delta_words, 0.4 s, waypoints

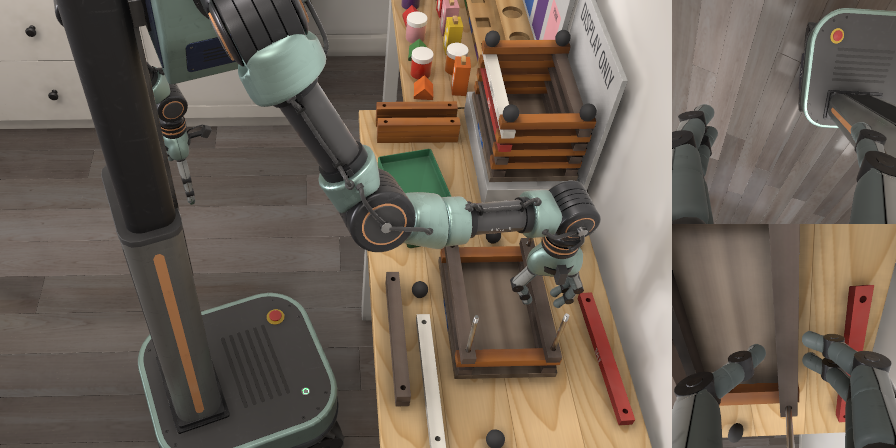R 372 1155 794, 2 100 1, 100 -2 5, 35, tips 0 -27 145, 12 25 146, -12 26 146. L -351 1367 1279, 0 100 0, 36 0 -93, 126, tips 0 75 145, 12 -74 147, -12 -74 147. Base. Camera 2044, 1 77 64, 100 -1 0

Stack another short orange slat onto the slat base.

R left 48 up 68 away 28 ccw 29 open 1t500500500i500501500m500501500 L right 0 B500500500
